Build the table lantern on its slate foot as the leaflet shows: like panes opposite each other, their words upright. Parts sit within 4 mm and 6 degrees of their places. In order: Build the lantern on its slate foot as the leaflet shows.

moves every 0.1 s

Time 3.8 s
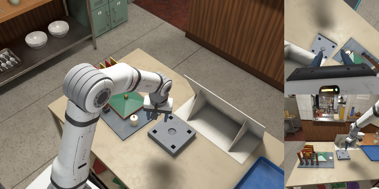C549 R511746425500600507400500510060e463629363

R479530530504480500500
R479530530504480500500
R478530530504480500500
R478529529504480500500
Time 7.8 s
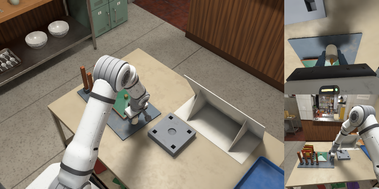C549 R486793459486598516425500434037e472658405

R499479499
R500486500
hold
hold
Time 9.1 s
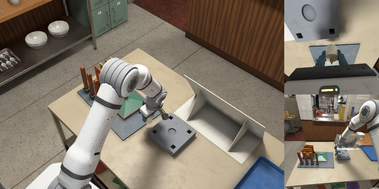C549 R506782451486598515427500431036e480652394

R551500481500498500500
R550506481500497500500
R548508483
R537507487501498500500
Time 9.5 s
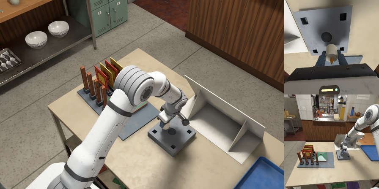C549 R524783445485598514429500429036e491656390

R524504492
R511502496
hold
hold
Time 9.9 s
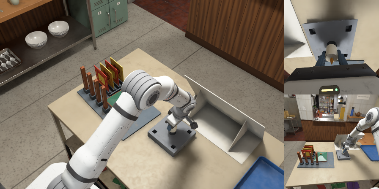C549 R532785442485598515430500428036e495659389

hold
R500504500
R500509500
R500512500
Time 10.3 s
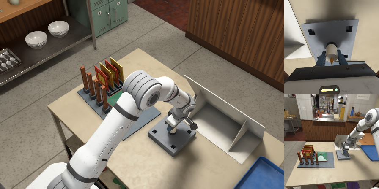C549 R532787442485598515430500428036e496660390

R500510500
R499508499
R499508499
R500508500
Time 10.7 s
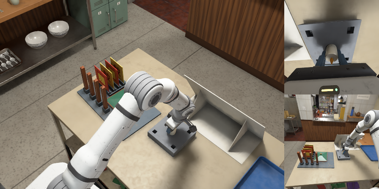C549 R532791442485598515430500428036e497662391

R501507500
hold
R500502500
R500502500499500500500
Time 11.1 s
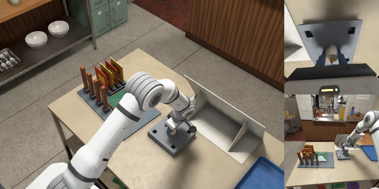C549 R532792442485598515430500428036e498663391

hold
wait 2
R500502500500500500523
hold
hold
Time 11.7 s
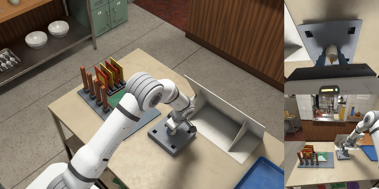C549 R532792442485598515430500428042e497663391

hold
R500500500
hold
hold
hold
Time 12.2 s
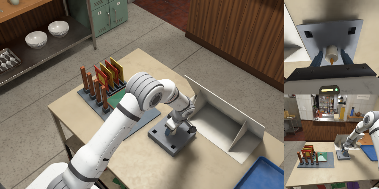C549 R532792442485598515430500428059e498663391

R500492500
R500483500
R499474500
R496471500500500500480
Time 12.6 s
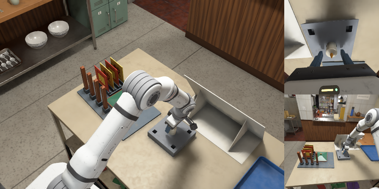C549 R532787442485598515430500428059e496660390

R485469505500501501500
R472469509
R459470514
R453472517500501500500
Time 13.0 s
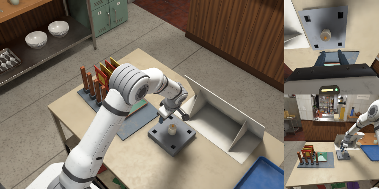C549 R520773446485598515430500429039e487651388

R449474519
R448476520500501500500
R447477521500501501500
R448478521500501501500
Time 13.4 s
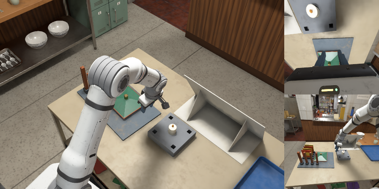C549 R499763454485598515428500430039e473643387

R448479522500502501500
R448479522
R447480522500501500500
R447481523500501500500
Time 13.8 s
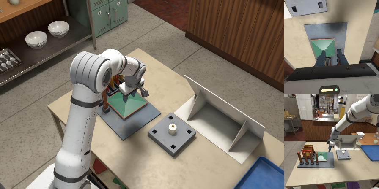C549 R478755463486598515427500432039e461639387

R447483524
R447485525500502501500
R449489526
R452494525500501500500
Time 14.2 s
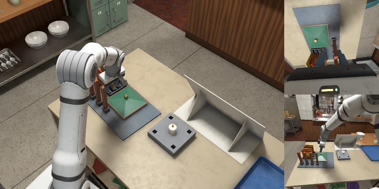C549 R457750473486598515425500433039e451638389

R462498521500501500500
R475501515
R488501508
hold
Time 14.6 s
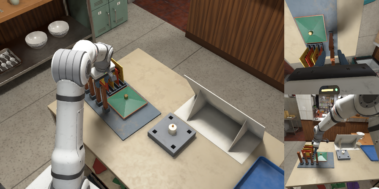C549 R448750479486598515425500434039e446640393

hold
hold
hold
hold
R500505499
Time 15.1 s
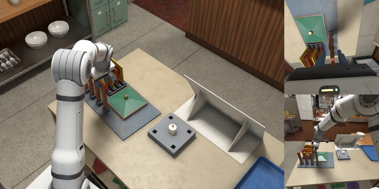C549 R448750479486598515425500434039e446640393

R501511499
R501519500
R501524501
R500524500
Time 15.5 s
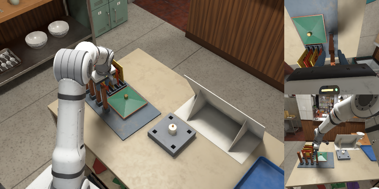C549 R448757479486598515425500434039e447642396

R500521500
R500516499
R500512499
R500507500
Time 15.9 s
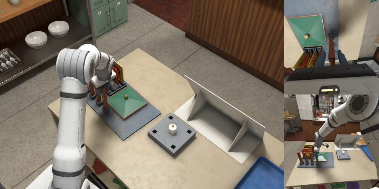C549 R448764479486598515425500434039e447645399

hold
hold
R500499500500500500460
hold
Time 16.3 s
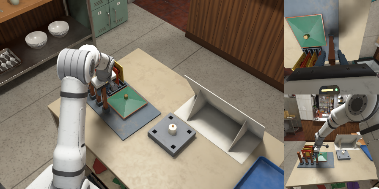C549 R448765479486598515425500434037e447646400

hold
hold
hold
hold
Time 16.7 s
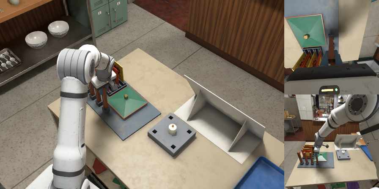C549 R448765479486598515425500434017e447646400

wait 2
R500494500
R500487500
R500476500
R500471499
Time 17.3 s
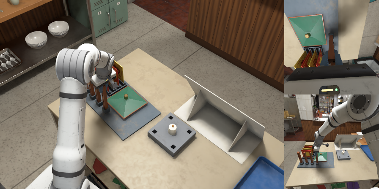C549 R448760479486598515425500434017e447644398

R500473499
R500481499
R500490500
hold
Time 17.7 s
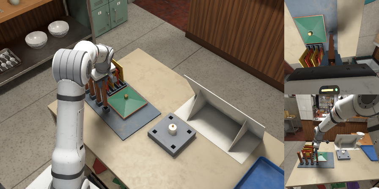C549 R448752479486598515425500434017e446641394

hold
hold
R505499497500503500500
R511499492500507500500
R522498485501512500500
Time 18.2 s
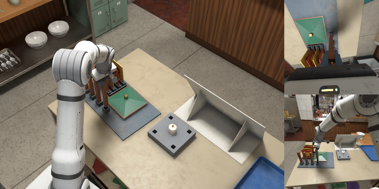C549 R450751477487598516422500437017e447640392

R530497479501516499500
R536496476501519499500
R537496475501520499500
R537497475502520500500
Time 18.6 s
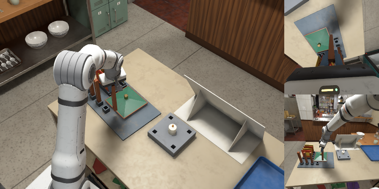C549 R463750469492598520409501458017e451635385

R538497474501520499500
R539496473501520499500
R539496473501520499500
R539497473501520499500
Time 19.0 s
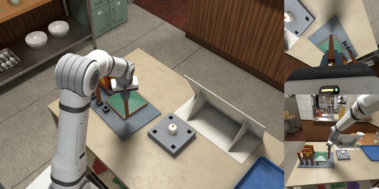C549 R479749458499597524401502485017e454632377

R540496473501520499500
R541496472501520498500
R541497471501520498500
R540499471500520498500
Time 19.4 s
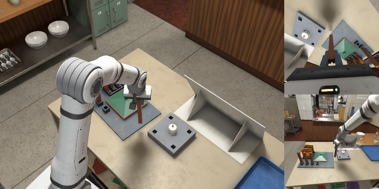C549 R495748447507597525401504513017e458629370

R540500471500520499500
R540501471500520499500
R539503471500521498500
R538504472500521498500
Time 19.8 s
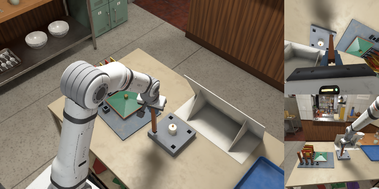C549 R511748435515596522409505541017e461629366

R537505472500520498500
R537506472500519498500
R534506474500518498500
R526505480500515499500
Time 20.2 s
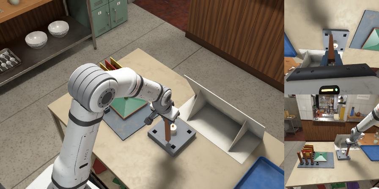C549 R526750424522596517423507564017e466630364

R518503487500510499500
R509501494
R503500498
hold
